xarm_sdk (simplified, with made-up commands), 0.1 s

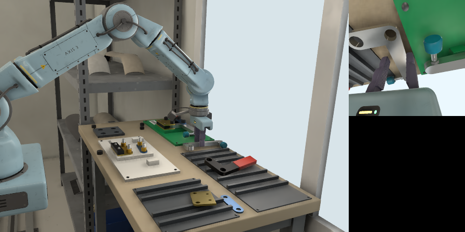R 678 19 13, 1 0 -100, 13 99 1, 35. Base. Camera 160 -897 352, 41 88 -24, 91 -42 3
arm.set_servo_cartesian([677.7, 19.5, 13.3, 179.7, 0.4, 172.8])
arm.set_gripper_position(407)
base.move(0.0, 0.0, 0.0)

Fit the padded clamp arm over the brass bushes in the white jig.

arm.set_servo_cartesian([677.4, 15.9, 13.3, 179.7, 0.4, 172.7])
base.move(0.0, 0.2, 0.0)
